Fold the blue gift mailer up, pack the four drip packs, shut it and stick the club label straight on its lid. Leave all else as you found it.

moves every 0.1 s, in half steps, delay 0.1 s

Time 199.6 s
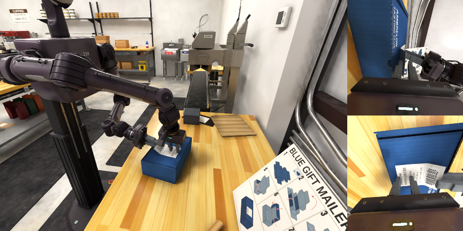C528 R501629403510597524407500537024e426532370 L483625409591518463516402493014e414609508

L483502507
L467502513
L461500516
R496504501500500500510 L468498521
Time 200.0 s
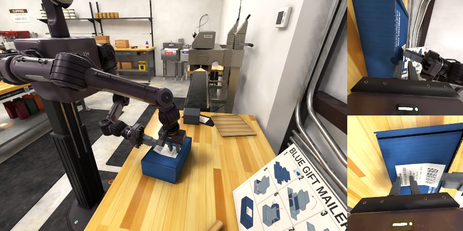C528 R501629403510597524407500537024e426532370 L478625411591518463516402493014e412609510

R493482503 L493496548
R485458506 L521496575500498500505
R465462516 L538492586
R442488523 L547490585501500502515e539472581
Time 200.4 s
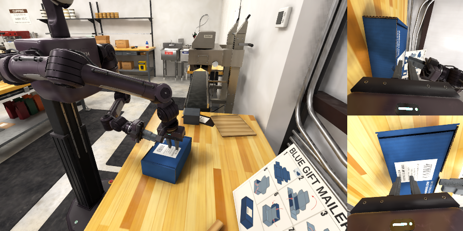C528 R499624404510597524407501537024e425529368 L479623423591518463517402493014e412608519

R437502525 L555490573502502506500
R444508522 L566490564503500507525
R466518511 L573490559504500509500
R486528503 L572490557504500511512
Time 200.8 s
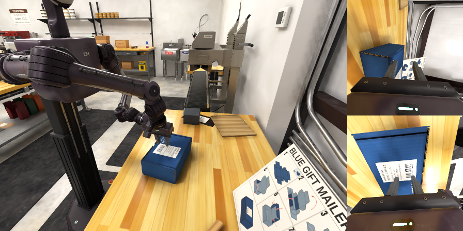C528 R486624409510597524407501537033e420527360 L492621439590523463521403491042e419602536

R496530501 L573490559504500511500
R502526499500500500520 L567490555504500509500
R522498489 L539494534
R538476483 L509498512
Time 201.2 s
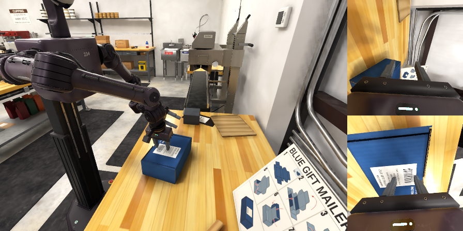C528 R487629409510597524407500537053e420530360 L508618451588530464528405488054e426592549

R531494486e514488525
R514524492
R503526497 L499502498
L499502498
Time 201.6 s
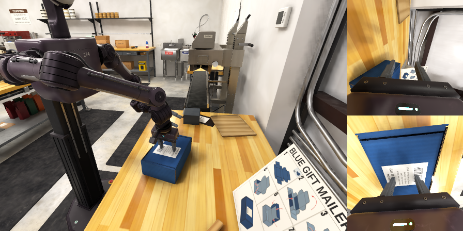C528 R493629406510597524407500537053e423530364 L508618451588531464528405488054e427591550

hold
hold
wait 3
L499502496
hold
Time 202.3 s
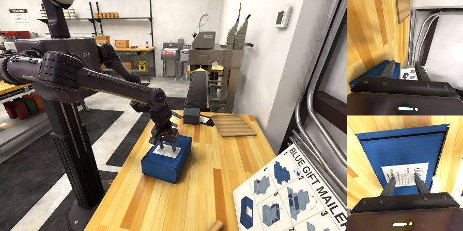C528 R493629407510597523407501537053e423530364 L508618451588531464528405488054e427591550

hold
hold
R495466493
R489426483
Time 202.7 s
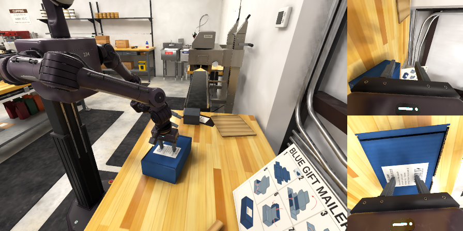C528 R492629406510597523407501537054e423530364 L508618451588531464528405488054e427591550

R472424457
R456444433
R451458420e448458450
R451462416
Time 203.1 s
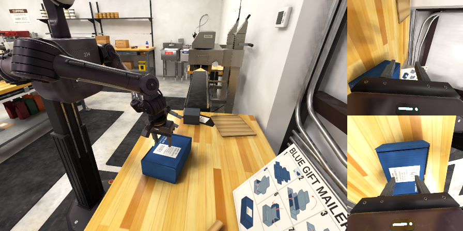C528 R487614396510597523407501537053e415522355 L508618451588531464528405488054e427591550

R452464418
R453466420 L498502501
R453464420
R455466425e447472476
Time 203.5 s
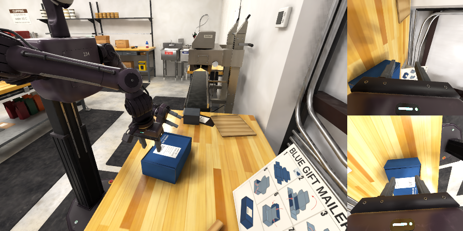C528 R477605377510597524407501537053e401516344 L508618451588531464528405488054e427590550

R471480455
R489494487
hold
hold
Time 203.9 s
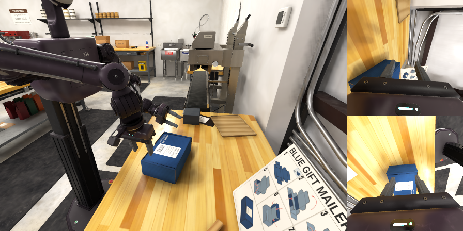C528 R472601369510597524407501537053e393513340 L508618451588531464528405488054e427591550

hold
hold
hold
hold
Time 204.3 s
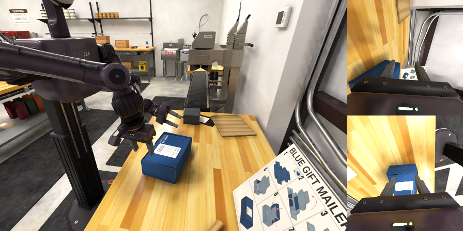C528 R472602369510597524407500537053e393513340 L508618451588531464528405488054e427591550

hold
hold
hold
hold
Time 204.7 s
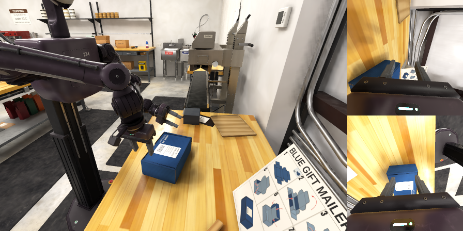C528 R472602369510597524407500537053e393513340 L508618451588531464528405488054e427591550

hold
hold
hold
hold
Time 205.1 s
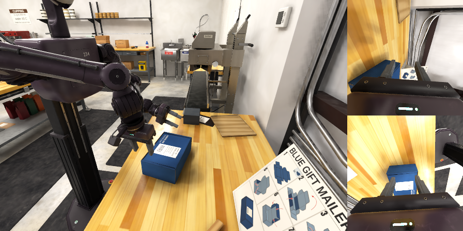C528 R472602369510597524407500537053e393513340 L508618451588531464528405488054e427591550

done
